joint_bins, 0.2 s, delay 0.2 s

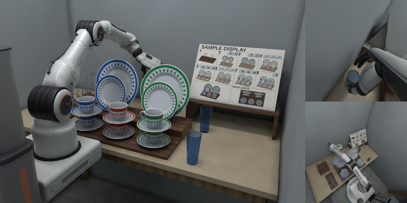R joints -8 49 58 -63 75 88, 860 -20 919, 26 4 -97, 17 -99 1, 78, tips 22 17 177, 34 116 178, 9 117 178, -14 57 94, -30 56 85. Torso joints 454. Base. Camera -562 -669 1367, 85 39 -35, 42 -91 1

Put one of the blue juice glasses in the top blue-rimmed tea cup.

128 129 131 128 124 132 146 128 128 128 128 128 128 128 128 128 128 128 128 128 128 128 128 128 128 128
